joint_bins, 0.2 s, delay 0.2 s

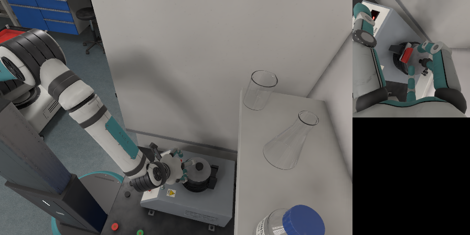R joints 109 54 88 -119 -52 130, 29 -629 1102, 63 -28 -73, -29 -95 12, 109, tips 0 -109 136, 34 -11 147, 29 39 147, -16 24 146, -111 -36 130. Torso joints 941. Camera -363 -687 1856, 64 13 -76, 22 -97 2

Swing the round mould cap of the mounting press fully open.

122 117 150 177 152 89 175 128 128 128 128 128 128 128 128 128 128 128 128 128 128 128 128
